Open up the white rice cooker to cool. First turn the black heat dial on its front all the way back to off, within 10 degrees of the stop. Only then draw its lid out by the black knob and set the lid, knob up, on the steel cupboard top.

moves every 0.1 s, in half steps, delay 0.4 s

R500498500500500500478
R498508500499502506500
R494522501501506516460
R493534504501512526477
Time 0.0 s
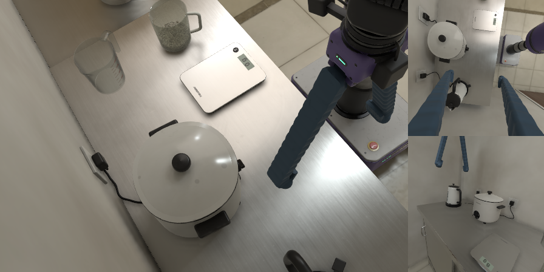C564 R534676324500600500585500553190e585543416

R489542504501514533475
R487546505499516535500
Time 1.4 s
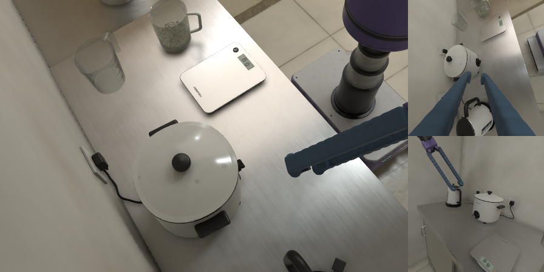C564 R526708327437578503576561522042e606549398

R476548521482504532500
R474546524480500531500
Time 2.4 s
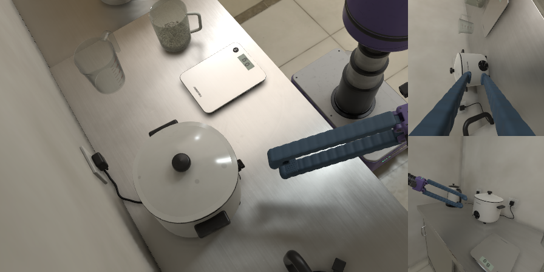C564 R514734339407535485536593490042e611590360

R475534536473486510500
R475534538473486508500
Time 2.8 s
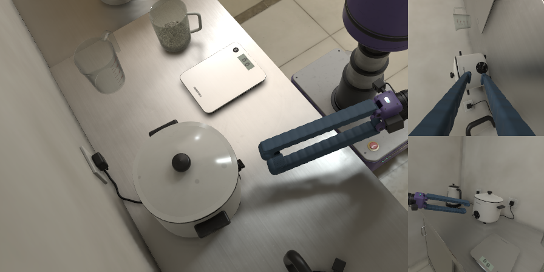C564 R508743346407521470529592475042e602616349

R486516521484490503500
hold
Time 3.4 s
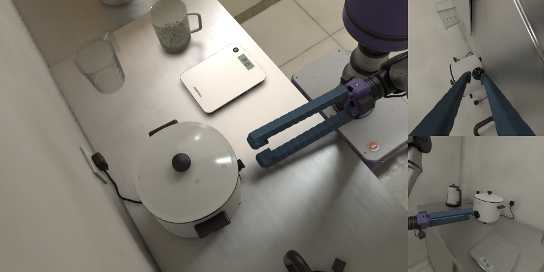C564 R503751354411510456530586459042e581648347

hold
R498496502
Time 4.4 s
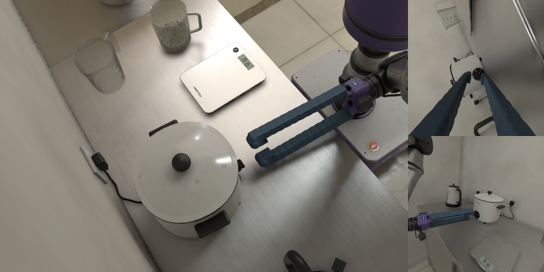C564 R502752354410509456529586458040e579649347

R479502490
hold
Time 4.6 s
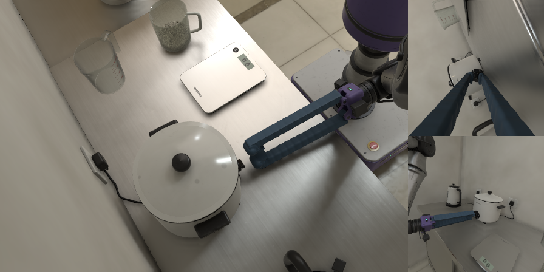C564 R498755351410508457528586458022e575651348

hold
hold
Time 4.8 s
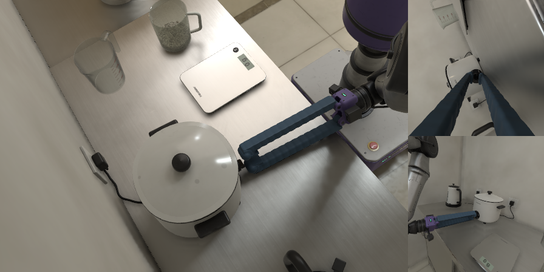C564 R495756350410507457527586458022e572651349

R498498500500500500486
hold
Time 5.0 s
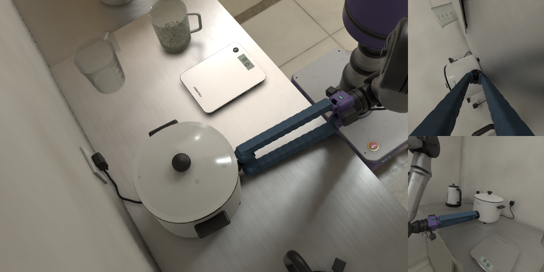C564 R494756349410508457528586458022e571651350

hold
R498496502
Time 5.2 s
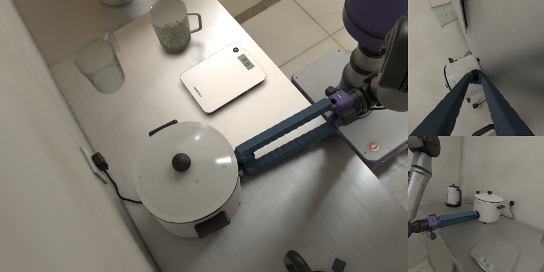C564 R494756349410508457528586458022e570650350

R498496502504498501500
R498496502530496514497
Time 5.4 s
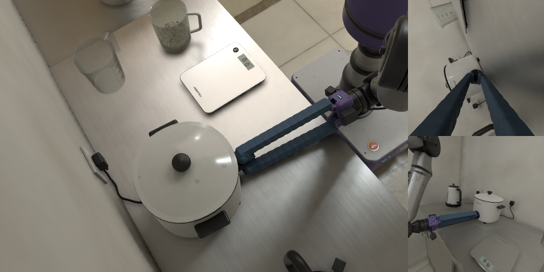C564 R494756349410508457528586458008e570651350

R498496502557494529507
R498496502571494534500
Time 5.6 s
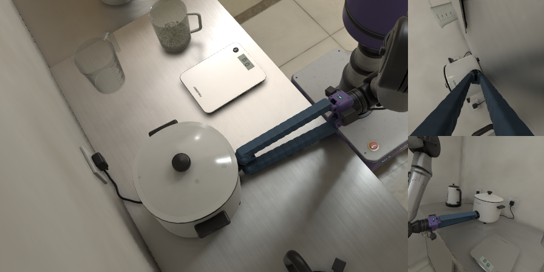C564 R494756349410508457528586458008e570651350

R498496502575492535500
R498496502577492535500
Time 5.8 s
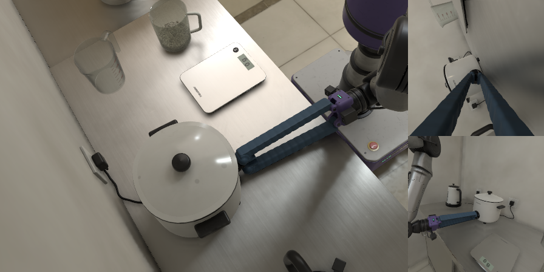C564 R494756349411508456525591466008e570651350

R498496502575490537500
R498496502575490537500
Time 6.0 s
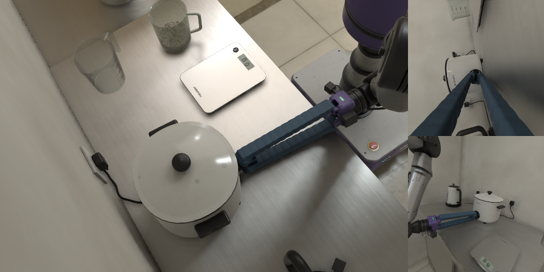C564 R494756349410508457513599491008e571650350

R498496502575492537500
R498496500575494537500
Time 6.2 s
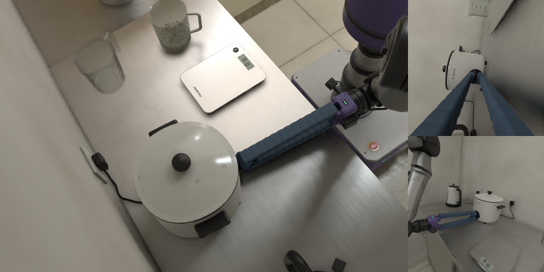C564 R494756349410509457500598520008e571649350

R498498500575492537500
R496498501573492536500
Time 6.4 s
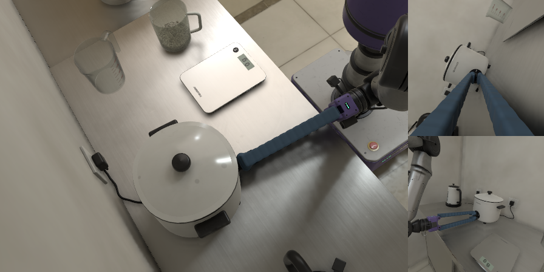C564 R494756349411508456486588546008e570650350

R496498501575492535500
R496498501568494531500
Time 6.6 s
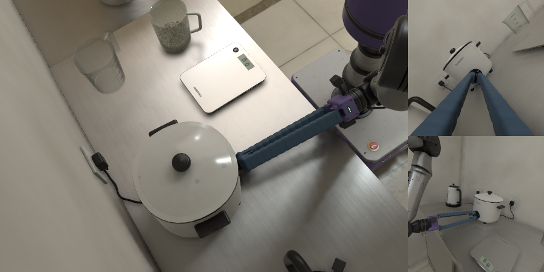C564 R494756349410508457474569568008e571650350

R496498501557494527500
R496498501537494519500
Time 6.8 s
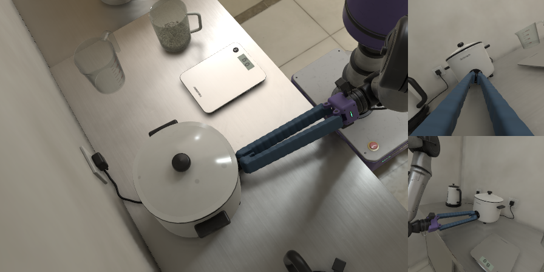C564 R494756349410508457464544583008e570651350

R496498501516498509500
hold
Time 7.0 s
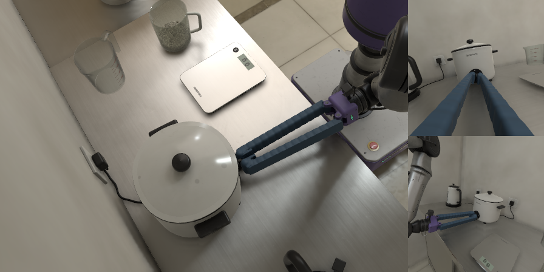C564 R494756349410508457459516590008e571650350

hold
R496498501500500498518
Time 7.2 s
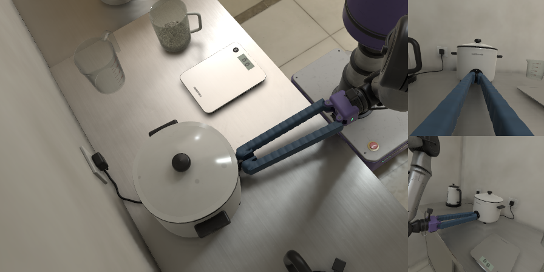C564 R494756349410508456456499590008e570651350

hold
hold
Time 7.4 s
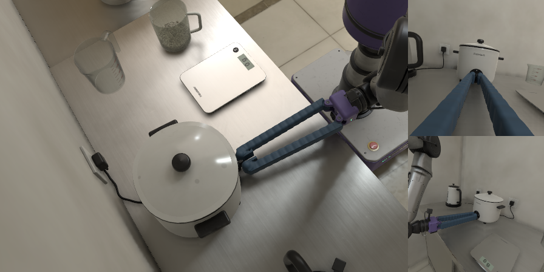C564 R494756349410508457456497590008e570651350

hold
R502496502
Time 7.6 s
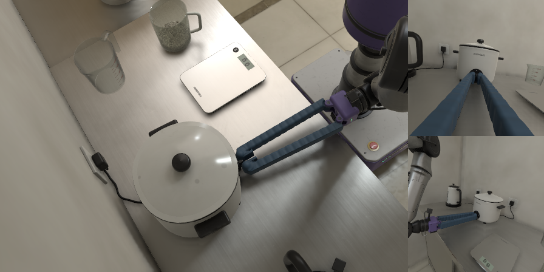C564 R494756349410508457456497590015e570650350

R511490504503506497500
R520480506509512492506
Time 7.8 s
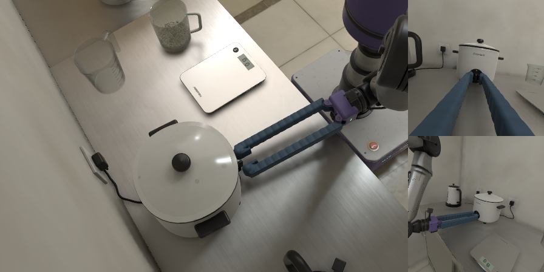C564 R493756349410508457456498590026e570650350

R527464500512518489500
R524452497512524489516
